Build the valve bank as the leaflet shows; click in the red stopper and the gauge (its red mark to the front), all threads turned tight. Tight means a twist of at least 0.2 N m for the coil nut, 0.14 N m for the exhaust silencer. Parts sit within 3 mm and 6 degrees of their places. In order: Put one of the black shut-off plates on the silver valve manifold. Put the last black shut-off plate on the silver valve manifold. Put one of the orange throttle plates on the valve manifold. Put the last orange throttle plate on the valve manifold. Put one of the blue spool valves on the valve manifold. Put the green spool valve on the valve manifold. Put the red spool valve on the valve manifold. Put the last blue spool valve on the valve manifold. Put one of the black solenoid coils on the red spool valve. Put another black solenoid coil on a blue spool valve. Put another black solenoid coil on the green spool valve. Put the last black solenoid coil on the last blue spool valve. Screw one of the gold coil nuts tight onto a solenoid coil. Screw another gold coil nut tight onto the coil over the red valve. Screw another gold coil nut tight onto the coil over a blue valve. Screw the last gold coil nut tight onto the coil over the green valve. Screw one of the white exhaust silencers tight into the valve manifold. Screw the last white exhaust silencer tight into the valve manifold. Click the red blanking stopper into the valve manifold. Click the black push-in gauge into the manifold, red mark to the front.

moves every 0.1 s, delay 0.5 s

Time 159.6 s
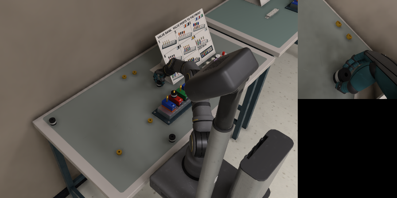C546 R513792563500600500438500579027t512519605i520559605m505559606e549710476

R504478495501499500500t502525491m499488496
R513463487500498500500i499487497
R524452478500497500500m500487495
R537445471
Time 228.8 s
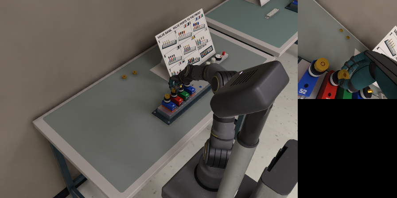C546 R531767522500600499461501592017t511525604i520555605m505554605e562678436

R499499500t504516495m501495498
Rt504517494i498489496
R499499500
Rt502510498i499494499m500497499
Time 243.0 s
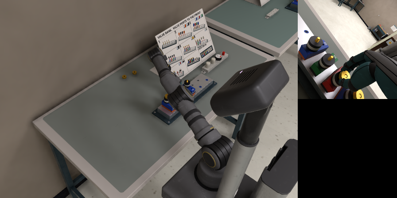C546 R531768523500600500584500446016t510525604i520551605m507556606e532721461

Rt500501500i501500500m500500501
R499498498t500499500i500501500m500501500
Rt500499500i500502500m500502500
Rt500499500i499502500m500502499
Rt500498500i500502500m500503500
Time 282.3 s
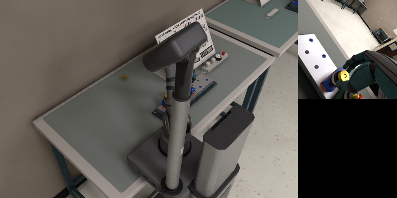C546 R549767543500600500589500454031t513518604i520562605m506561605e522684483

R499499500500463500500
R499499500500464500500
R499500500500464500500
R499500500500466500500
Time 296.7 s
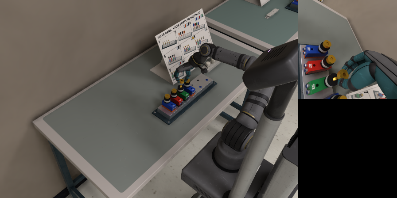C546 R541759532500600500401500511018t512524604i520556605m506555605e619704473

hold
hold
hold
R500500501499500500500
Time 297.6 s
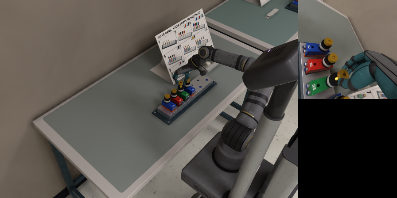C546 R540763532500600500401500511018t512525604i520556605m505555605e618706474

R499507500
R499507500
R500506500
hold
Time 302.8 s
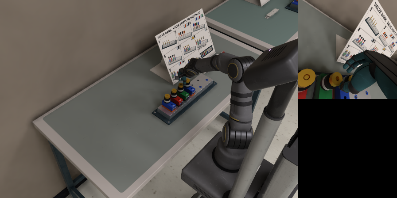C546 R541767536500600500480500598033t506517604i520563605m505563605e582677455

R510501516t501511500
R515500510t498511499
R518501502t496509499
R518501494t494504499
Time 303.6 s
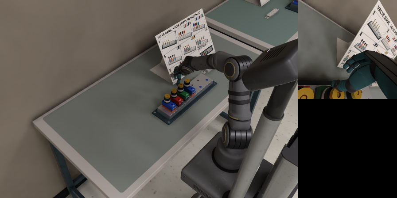C546 R538767541499600500480500598031t521519604i520563605m505563605e582679460

R490501489t499484502
Rt504487502
Rt507492501
Rt507496501
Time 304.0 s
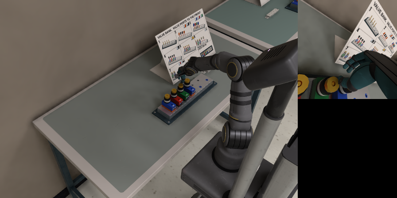C546 R542767538499600500480500598022t512528602i520563605m505563605e583677456

Rt504503500
Rt502505500
Rt500506500
Rt500505500
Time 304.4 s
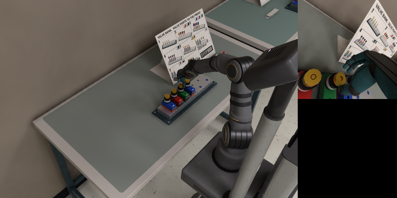C546 R540768535500600500479500598039t508511604i520563605m505563605e582677454

R500500501t500505500
Rt500506499
R500500502
Rt500507499
hold
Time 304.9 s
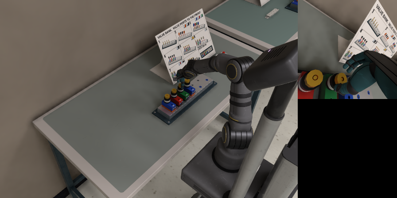C546 R540768534500600500480500598037t512513605i520563605m505563605e582677454

Rt501508499
hold
Rt501509499
R500500502500499500500
Rt501509499
Rt501510499
R496500503
R491500504t500511499
R487500508500501500500
R486500513e499507514
R491500518t502514498
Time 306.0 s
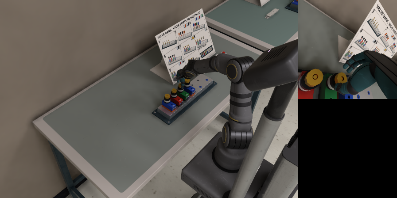C546 R540768534500600500479500598037t513513605i520563605m505563605e582677454

R499500521t501515498
R508500519t498512498
R514500513
R516500504t498495501
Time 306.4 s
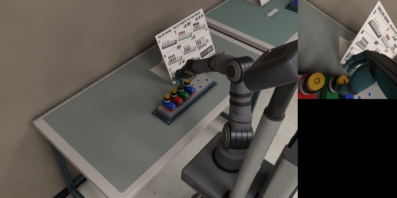C546 R537768535500600500479500598039t513511605i520563605m505563605e581678456

R516500497t499491501
R513500490t499491501
R508500485t500493501
R500500483t500492501
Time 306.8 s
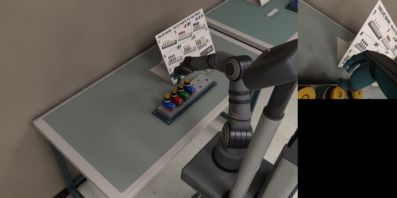C546 R538768542500600500480500598025t514526603i520563605m505563605e583680461

R493500483t502492501
R486500488t502492501
R482500495t505494501
R481500503
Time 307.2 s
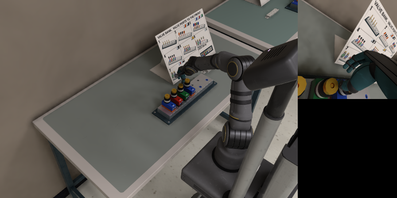C546 R542768540499600500480500598030t511521604i520563605m505563605e584678458

R484500511t507502500
R490500516t506505500
R498500519t504509499
R506500518t501511499
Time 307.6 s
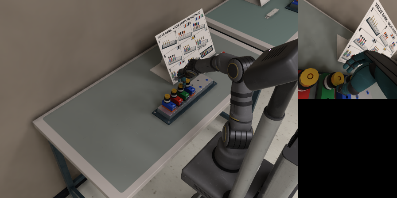C546 R540768535500600500480500598040t509511605i520563605m505563605e582677455

R513500515t498512499
R519500508t495510499
R523501500t494505500
R520500490t493501500
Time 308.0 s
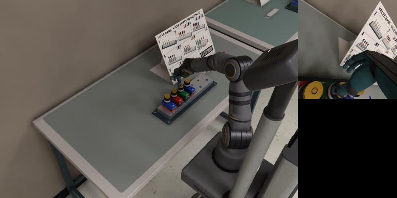C546 R536768539500600500480500598043t518507605i520563605m505563605e581679459

R512500481t495498500
R501500478t498496501
R489500482t500496501
R482500490
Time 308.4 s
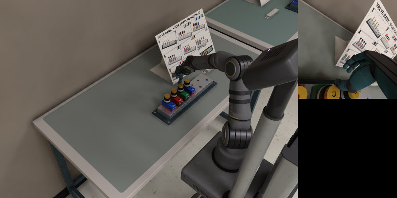C546 R541768542500600500480500598029t516521604i520563605m505563605e583680460

R479500498t501498500
R480500505t503500500
R483500512t505502500
R489500517t506506500
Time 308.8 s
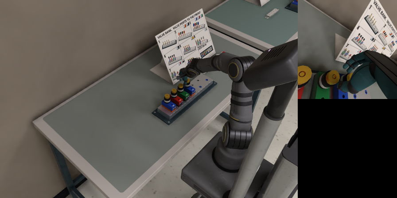C546 R543768536500600500480500598033t511517604i520563605m505563605e583677455

R497500521t506510500
R506500520t504514499
R514500517t500515499
R521500509t496511499
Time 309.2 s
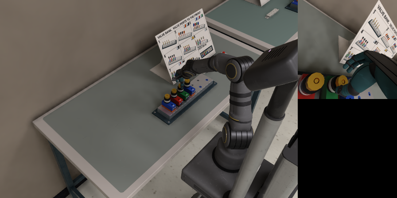C546 R537768536500600500480500598043t510507605i520563605m505563605e581678456

R524500500t494505499e513497496
R520500490t496499500
R512500481t497495501
R501500476t499494501
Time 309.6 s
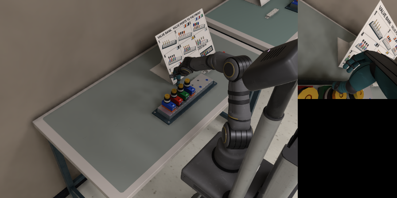C546 R537768541500600500480500598033t520518604i520563605m505563605e581680460

R491500475
R487500481
R489500488
Rt500499500
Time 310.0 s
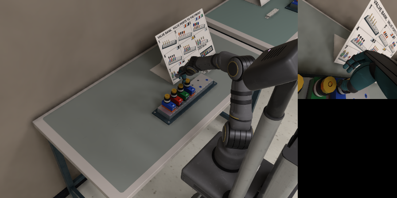C546 R544768540499600500480500598030t513520604i520563605m505563605e585678458

hold
hold
Rt500503500i500498500m500497500
R498500500500501500500t500509500i500492500m500492500
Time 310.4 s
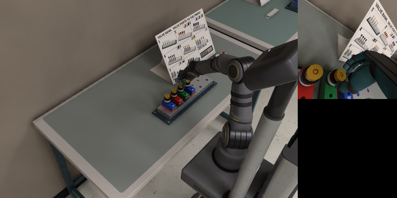C546 R541768532500600500480500598034t513516604i520563605m505563605e582676453

R498500500500502500500t500505500i500495500m500496500
Rt500510498i500496499m500496499
R500500501500502500500t502521493i499491497m500491496
R500500501500502500500t504531487i498485495m500485494
R500499501500502500500t503528488i498487496m500488495
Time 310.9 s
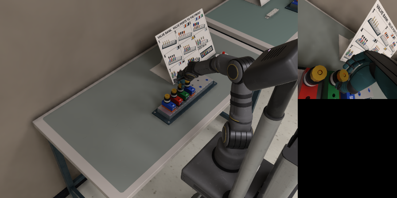C546 R540768532500600500480500598029t513519605i520560605m505560605e582676453

R499499501500503500500t504530486i498486496m499488495
R499499501500509500500
R499499502500516500500
R500499502500522500500i498486495
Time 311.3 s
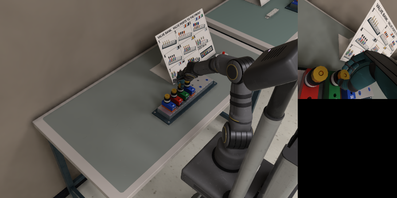C546 R540768532500600500482500598018t513524604i520555604m505554604e582676453

R500499502500524500500
R501499502500525500500
R501499502500525500500
R501499502500525500500
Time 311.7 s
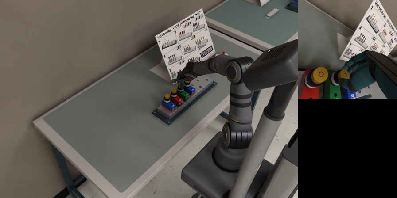C546 R540768532500600500490500600017t511525604i520555605m504554604e580676453

R501500501500525500500
R502499501500525500500t509529487
R502499501500525499500
R502499501500525499500
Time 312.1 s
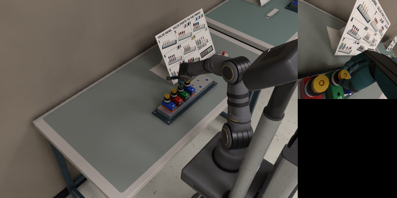C546 R540768532499600500517500598016t509525603i519554605m504554604e577677454

R502500501500524499500
R502499501500520500500t510528487
R502499501500515500500e497506509
R501499501500511500500t512528488i498488496
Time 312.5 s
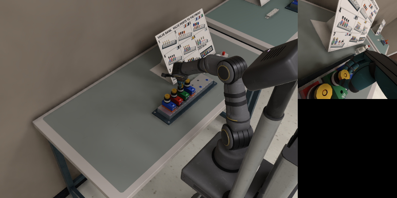C546 R540768532499600500544500590016t509525603i519554604m504555604e574679456

R501500501500509500500
R501499501500509500500
R501499500500509500500
R501499501500509500500t513527488m500489496
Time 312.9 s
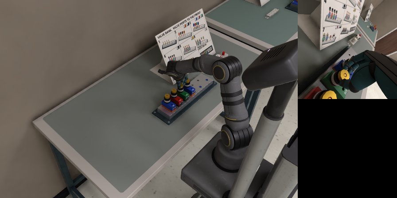C546 R540768532500600500563500578016t508525603i520554604m504555604e571681459

R501500501500508500500
R501500501500508500500
R501500501500509500500t514526488i498489496
R501500501500509500500
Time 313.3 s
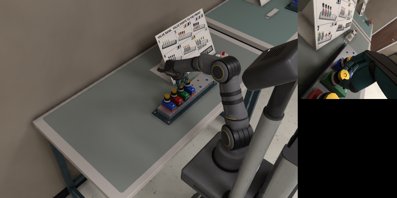C546 R540768532500600500570500571016t508525603i520554604m505555604e570682461

R501499501500509500500t515526488
R500500501500498500500
hold
hold
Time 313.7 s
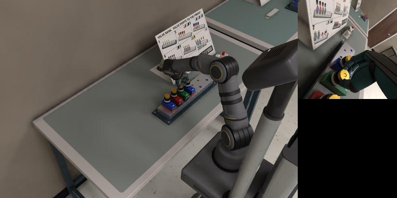C546 R540768532500600501576500565016t508525603i520554604m505555604e569684462

R500500501
hold
Rt509515495i499493498m500494498
R500499501t501501500i500499500m500499500
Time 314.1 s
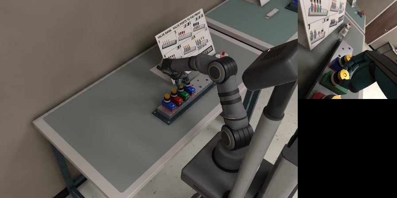C546 R540768532500600501577500563017t509525603i520554605m505555604e568684463

Rt500499500i500501500m500501500
R500499501t500499500i500502500m500502500
Rt501499500i500502500m500502500
Rt501498500i500503500m500503500
Rt503495500i500505500m500504500
Rt504494500i500503500m500503500
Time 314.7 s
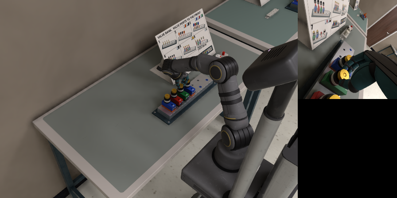C546 R540768532500600501576500565019t509524604i520555605m505555605e569683462

R500499500t503496500
R500491501500499500500t502495500i500504500m500504500
R499481502500498500500t501497501
R497476510500492500500
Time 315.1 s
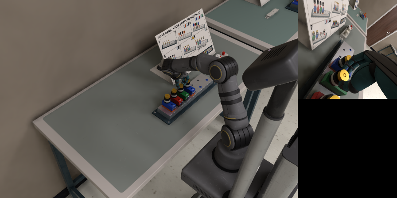C546 R540768532500600501577500564026t509521604i520559605m505559605e569684462

R493477520500483500500m500502500
R488487533500471500500
R484497543500460500500
R482510547500453500500
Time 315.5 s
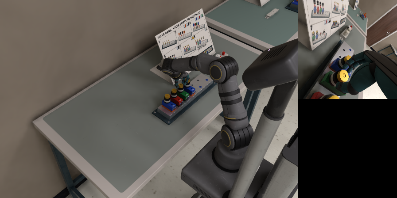C546 R540766532500600501576500565035t512515604i520563605m505563605e569683461

R481519546500450500500
R482524540500452500500e516520528
R484525534500458500500
R488521525501468501500
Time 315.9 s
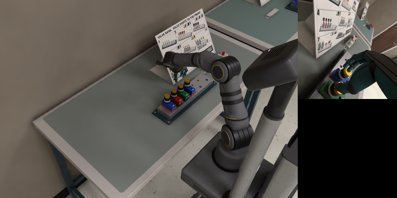C546 R537760541500600500556500583038t513514605i520564605m505565605e571683462

R491517517501477501500
R495510509501487501500
hold
R499502502500498501500
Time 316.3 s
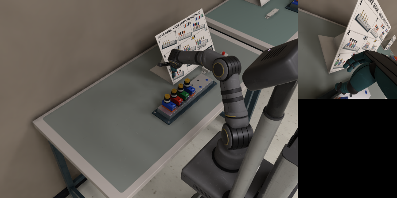C546 R531767554501600499506501600038t513514605i520564605m505565605e575689471

hold
R500500500
hold
B500498500
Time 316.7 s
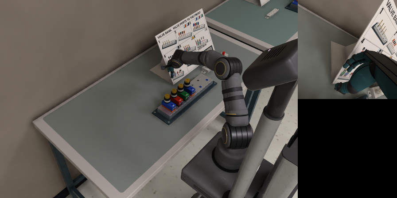C546 R528771559501600500486500599038t513514605i520564605m505565605e577693475

B499491500
B497480500
B494468500
B493458500
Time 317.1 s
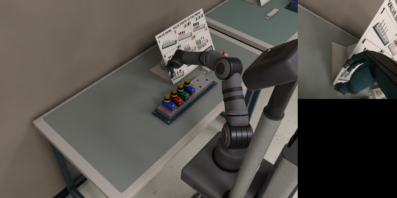C546 R528772559500600500485500599038t513514605i520564605m505565605e578693476

B492449501
B491441501
B489435501
B488431500
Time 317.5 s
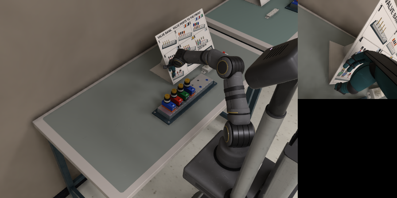C546 R534771563500600500485500599038t513514605i520564605m505565605e583693480

B488429500
B489429500
B489432501
B490436501
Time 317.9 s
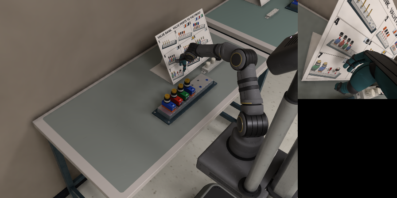C546 R552772577500600500485500599038t513514605i520564605m505565605e601693494

B490442500
B492449500
B493459500
B495469501
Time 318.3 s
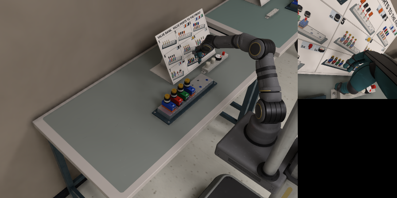C546 R574772596500600500485500599038t513514605i520564605m505565605e624693512

B497481500
hold
hold
hold
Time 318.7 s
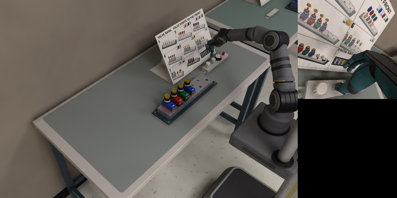C546 R591772609500600500485500599038t513514605i520564605m505565605e641693525

hold
hold
hold
R500501500
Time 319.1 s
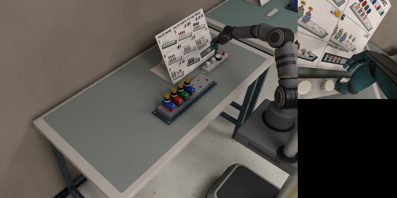C546 R595772612500600500485500599038t513514605i520564605m505565605e644693528

R501507497
R502515495
R503523492
R503529491
R502528493
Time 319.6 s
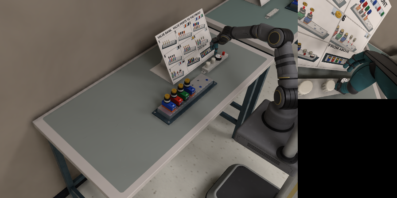C546 R595772612500600500485500599038t513514605i520564605m505565605e644693528

R501523496
R501514499
hold
R500502500
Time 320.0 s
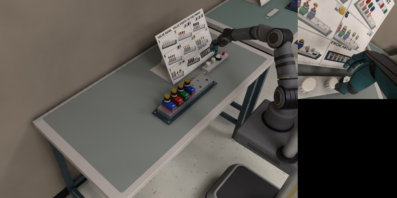C546 R595777610500600500485500599038t513514605i520564605m505565605e643694528

hold
hold
R500500500t500507500i500495501m500495501
Rt500513500i500490501m500489501
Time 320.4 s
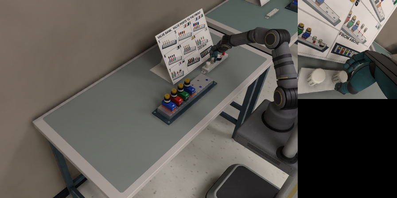C546 R596784608500600500485500599038t513514605i520564605m505565605e641695529

R500500500500499500500t500513500i500488500m500488500
Rt500504499i500498499m500498499
Rt501510497i499496499m500496498
Rt502519493i498493497m500493496
Rt502522492i498489497m500489496
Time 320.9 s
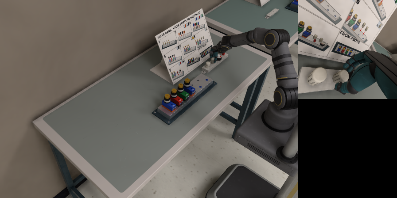C546 R596784608500600500485500599033t513517605i520562605m505563605e641695529

R500498500t502520493
R500490500
R499480499
R495469493500494500500
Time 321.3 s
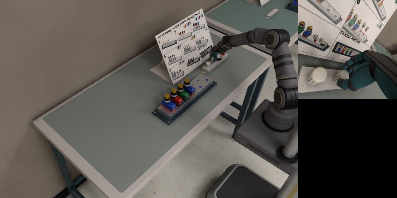C546 R596784608500600500484500599020t513524604i520556605m505557605e641695529

R490462485500487500500
R481460473500475500500
R474463462500466500500
R468471453500458500500e534491492
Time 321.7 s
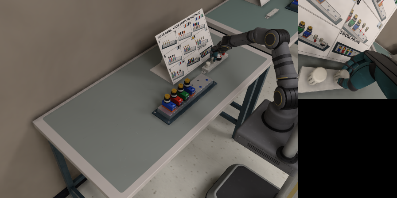C546 R596783608500600500484500599018t513525604i520556605m506557605e642694528

R464478446500454500500e536500499
R462488443500452500500e535509508
R463496441500452500500e531518515
R465506443499454501500
